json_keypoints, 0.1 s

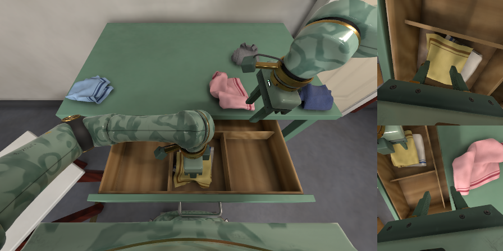R 454 -181 857, 9 14 -99, 100 1 10, 49. L 333 -15 710, -14 -3 -99, 99 0 -14, 50. Base. Head 0 60. Camera 213 -1 1186, 50 0 -87, 0 -100 0
{"right": {"points": [442.7, -197.8, 975.6, 419.5, -180.9, 854.1, 488.2, -180.5, 860.7]}, "left": {"points": [349.0, -11.4, 828.5, 367.4, -14.7, 704.9, 298.1, -14.8, 714.4]}, "base": [0.0, 0.0, 0.000], "head": [0.001, 1.047]}

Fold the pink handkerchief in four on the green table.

{"right": {"points": [442.6, -197.3, 976.0, 419.4, -180.5, 854.5, 488.1, -180.0, 861.1]}, "left": {"points": [352.1, -11.1, 814.1, 370.8, -14.7, 690.5, 301.5, -14.8, 699.8]}}
